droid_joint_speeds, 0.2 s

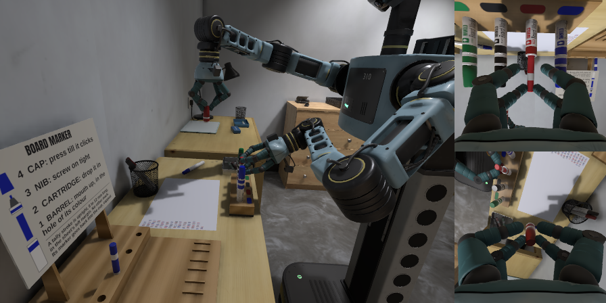R joints 103 0 -88 44 -82 101 -157, 568 -14 291, 0 0 -100, 92 38 0, 16, tips 19 -16 109, 19 16 109, -19 15 130, -19 -14 129. L joints 50 30 -89 130 -10 -100 -2, 442 48 135, 87 2 -50, -2 100 -1, 30, tips 19 23 131, 19 -23 131, -19 -11 128, -19 12 128. Torso joints 640. Base. Camera 490 722 415, 1 -94 -34, -100 -3 4

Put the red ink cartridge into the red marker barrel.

[0.00, 0.00, 0.00, 0.01, 0.00, 0.00, 0.01, 0.86, 0.000, 0.000, 0.000, 0.000, 0.000, 0.000, 0.000, 0.000, 0.000, 0.000, 0.000, 0.000, -0.12, -0.01, -0.17, -0.25, -0.20, 0.20, 0.18, 0.73, 0.000, 0.000, 0.000, 0.000, 0.000, 0.000, 0.000, 0.000, 0.000, 0.000, 0.000, 0.000, 0.002, 0.000, 0.000, 0.00]
